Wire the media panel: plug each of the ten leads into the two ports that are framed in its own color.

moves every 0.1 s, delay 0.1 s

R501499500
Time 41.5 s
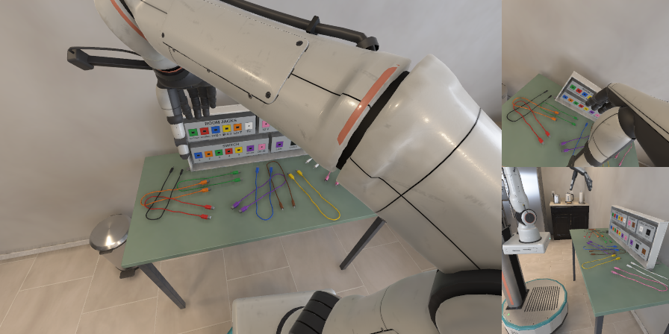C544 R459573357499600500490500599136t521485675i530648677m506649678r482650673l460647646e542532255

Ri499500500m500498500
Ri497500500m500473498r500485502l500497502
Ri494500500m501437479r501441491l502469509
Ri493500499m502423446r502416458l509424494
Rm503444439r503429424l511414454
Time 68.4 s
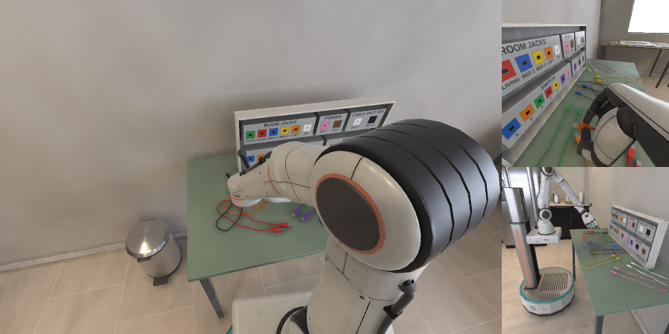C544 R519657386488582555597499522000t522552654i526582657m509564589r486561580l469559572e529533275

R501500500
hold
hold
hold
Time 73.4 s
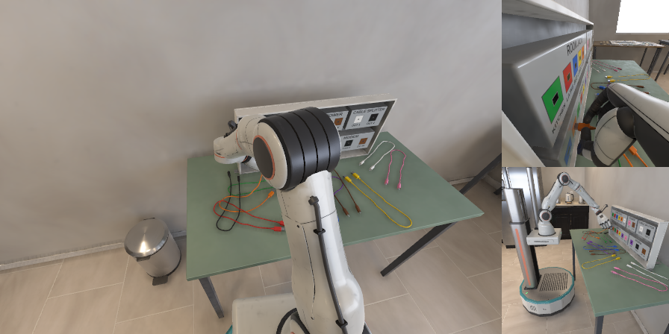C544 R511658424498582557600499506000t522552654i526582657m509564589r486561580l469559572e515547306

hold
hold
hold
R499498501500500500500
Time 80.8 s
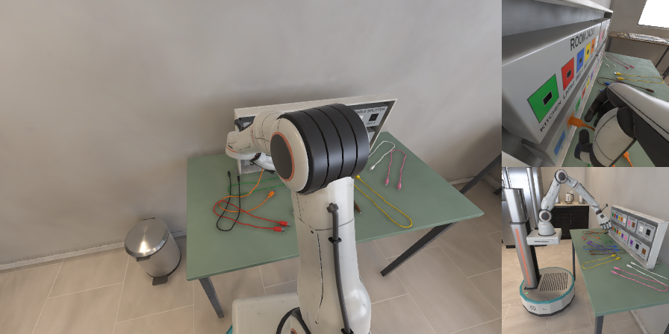C544 R511658418483588545597507522010t524544654i525589657m509561604r486557589l470555583e522541298

R509490463r500500503
R510493457r500500503
R510495456
R510496460
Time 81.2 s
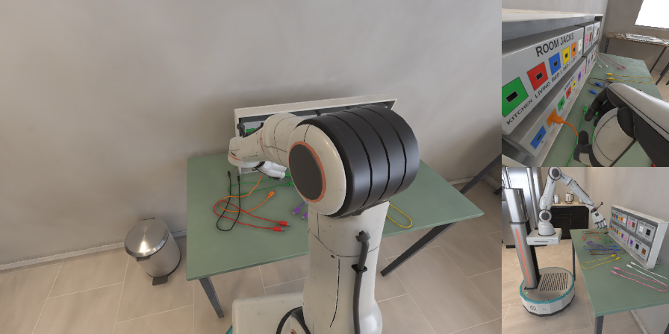C544 R515654402483588545597507523013t524542655i525591657m509562605r486557593l469555585e527535283

R509497465
R507498471
R505498477
R503499487
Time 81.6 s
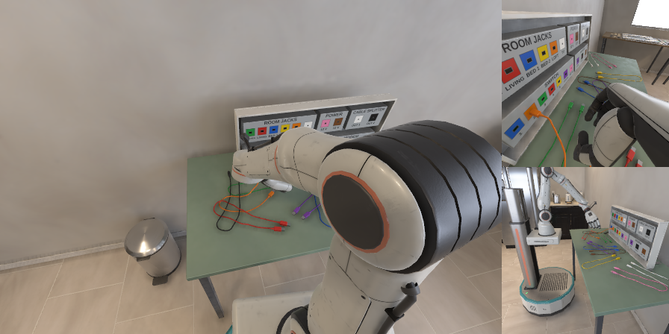C544 R518653388483588545597507522013t524542655i525591657m509562605r486557594l469555585e531533272

hold
hold
hold
R503494495500504500500
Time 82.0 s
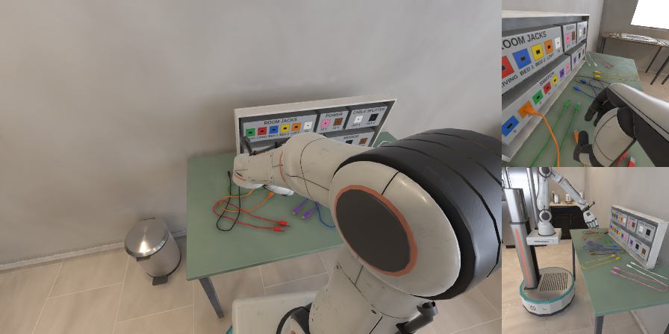C544 R519653386483588545597507522013t524542655i525591657m509562605r486557594l469555585e531532272

R506489490501510501500
R508485487502514501500
R510485487502516501500
R510487489501518501500
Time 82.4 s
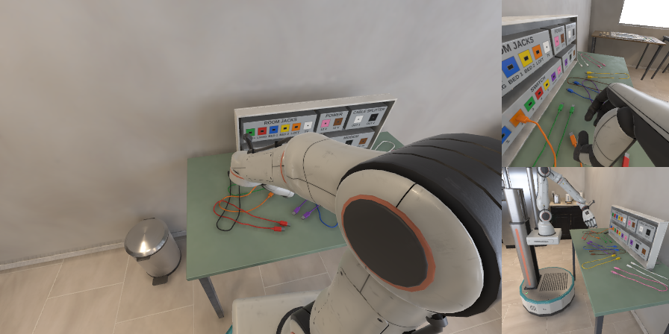C544 R522648382490587549599508507013t524543655i525591657m509562605r486557594l469555585e532532268

R510490492501519501500
R509495497502519501500
R509499501502519500500
R509503505502519500500
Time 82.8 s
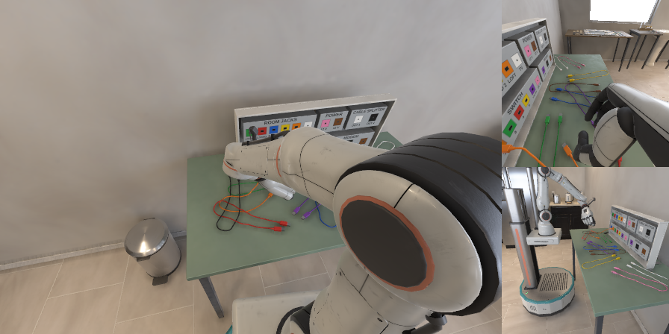C544 R526645380502585552597510479013t524543655i525591657m509562605r486557594l469555585e530533273

R508506508502519500500
R508510513502519500500
R508513517502518500500
R507518521502518500500
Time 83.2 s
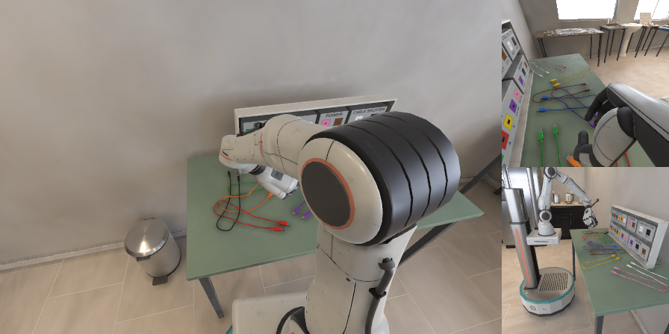C544 R531648384517584552587511453013t524543655i525591657m509562605r486557594l469555585e524537288

R507521524502518500500
R506524526502517500500
R506524527502516500500
R505522525502513500500
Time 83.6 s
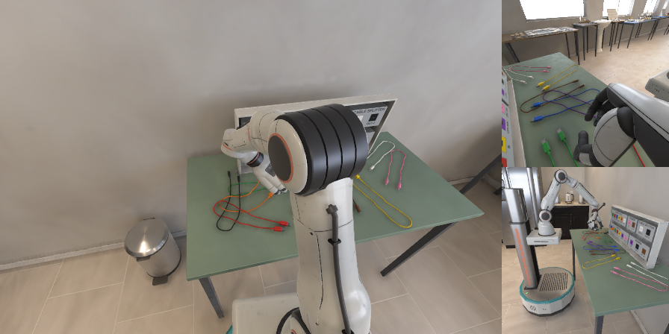C544 R534658395531583547571512431013t524543655i525591657m509562605r486557594l469555585e518547308

R504520522502510500500
R503516518502508500500
R502513515502506500500
R502507508501503500500
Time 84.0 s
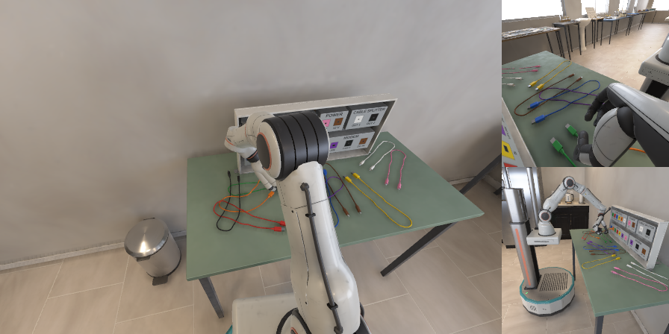C544 R536667404539582542559513420013t524543655i525591657m509562605r486557594l469555585e516557320

hold
hold
R500499499
hold
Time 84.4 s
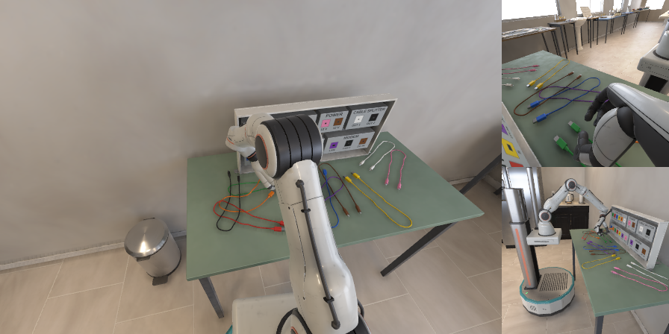C544 R536668405540581542558513419013t524543655i525591657m509562605r486557594l469555585e516558321

hold
R509504502499498503500t500499500i499501500
R518509505497496505500
R522514506496496506500
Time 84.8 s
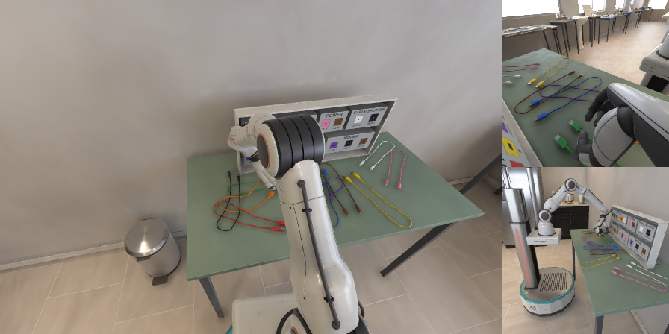C544 R539670406536584542560514421013t524542655i524591657m509562605r486557594l469555585e518558321

R520516505496496506500
R513517502497497504500
R505517500
R501516499
